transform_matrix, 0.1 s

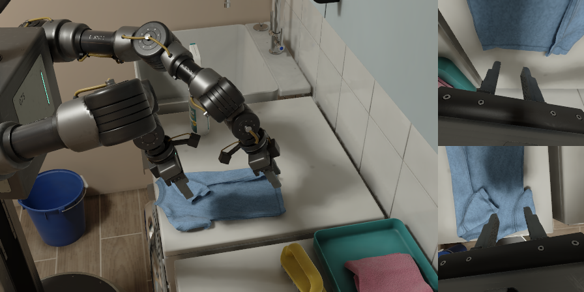R 486 -78 108, 36 11 -93, 27 -96 -1, 44. L 714 -15 82, 43 6 -90, 3 100 8, 36. Base. Camera 613 -1078 995, -3 80 -61, 100 2 -3
right matrix: 0.893 0.273 0.358 0.486 0.249 -0.962 0.112 -0.078 0.375 -0.011 -0.927 0.108; gripper: 0.044
left matrix: -0.903 0.025 0.430 0.714 0.058 0.996 0.063 -0.015 -0.427 0.082 -0.901 0.082; gripper: 0.036
base: 0.000 0.000 0.000

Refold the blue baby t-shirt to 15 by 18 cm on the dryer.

right matrix: 0.923 0.170 0.346 0.488 0.149 -0.985 0.087 -0.107 0.355 -0.029 -0.934 0.099
left matrix: -0.874 0.065 0.482 0.716 0.084 0.996 0.018 -0.043 -0.479 0.056 -0.876 0.073
